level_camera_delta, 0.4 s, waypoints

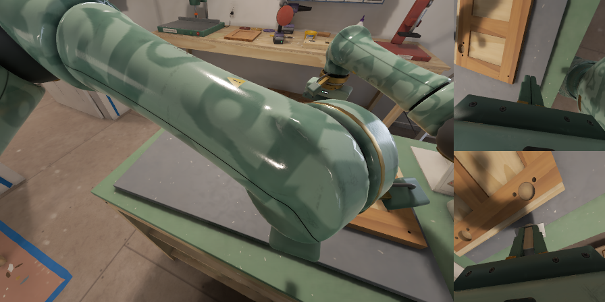R 288 329 455, 0 100 1, -77 0 64, 15. L 117 279 113, 32 92 21, -28 31 -91, 0. Base. Head 0 47. Camera 417, 0 73 69, 100 0 0

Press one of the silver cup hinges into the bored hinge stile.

R528488478500565501485 L500500500500500500505 B500500500
